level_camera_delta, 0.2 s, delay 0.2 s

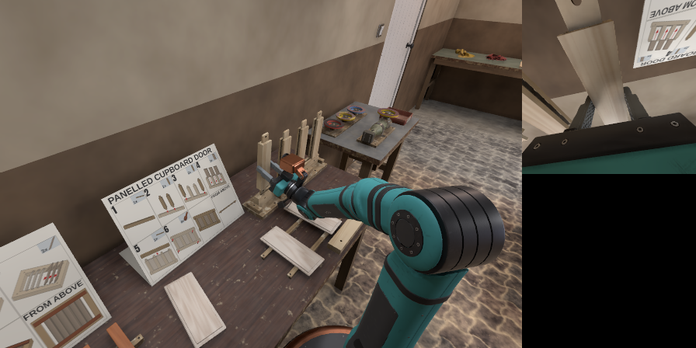R 31 572 857, -73 -29 62, -65 0 -76, 50. Base. Camera 774, 2 58 82, 100 -3 0

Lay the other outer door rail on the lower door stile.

R500513500500500500488
